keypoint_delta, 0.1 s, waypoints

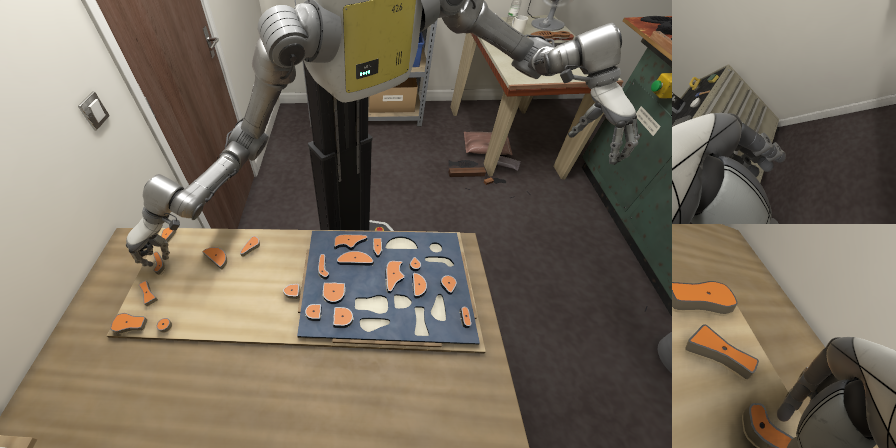R -572 814 593, 0 100 0, -87 0 -49, 15, tips 15 29 134, 17 72 135, 7 47 81, -11 43 71. L 621 574 731, 0 100 0, -51 0 86, 104, tips 9 10 133, 25 -112 135, 6 -113 135, -11 -113 131. Base. Camera 1737, -4 75 65, 100 6 0

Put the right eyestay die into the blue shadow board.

R500510500504500503496500497t500500500i500500500m500500500r500500501 L500500501500500499500500499 B500500500
